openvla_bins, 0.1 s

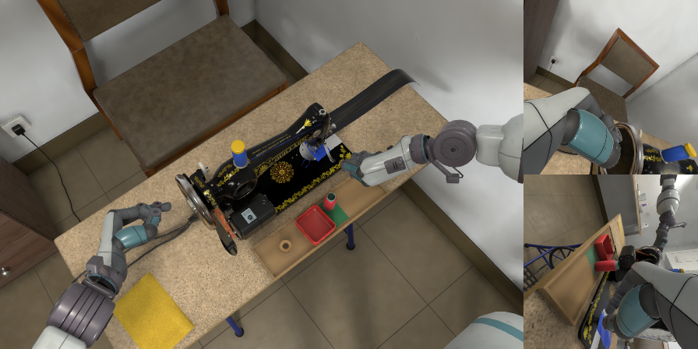R 223 -35 1069, -40 -22 89, -82 52 -23, 0, tips 21 46 153, 25 70 155, 9 55 92. L -198 78 893, 77 -35 54, 64 52 -57, 0, tips 43 -67 107, 25 -67 156, 8 -56 102. Base. Camera 1800, -3 -41 -91

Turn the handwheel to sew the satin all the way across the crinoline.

128 128 128 128 128 128 1 128 128 128 128 128 128 128 128 128 128 128 128 128 128 128 0 128 127 128 128 129 128 128 128 126 128 128 128
